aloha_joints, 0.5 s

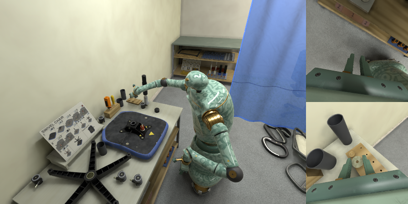R joints 92 55 -84 58 60 -73 102, 691 -622 725, 34 -62 -71, -88 -48 -1, 32. L joints 1 62 -21 138 60 -92 64, 364 301 600, 22 -2 -98, -25 -97 -4, 18. Torso joints 129. Base. Camera 605 1009 1745, -7 -82 -57, -99 12 -5
[0.026, 1.080, -0.366, 2.402, 1.042, -1.597, 1.113, 0.16, 1.604, 0.956, -1.469, 1.011, 1.055, -1.277, 1.779, 0.29, 0.129, 0.000, 0.000, 0.000]

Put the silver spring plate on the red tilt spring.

[0.025, 1.081, -0.365, 2.403, 1.042, -1.597, 1.113, 0.16, 1.617, 1.165, -1.495, 1.649, 0.992, -1.241, 1.680, 0.28, 0.128, 0.000, 0.000, 0.000]
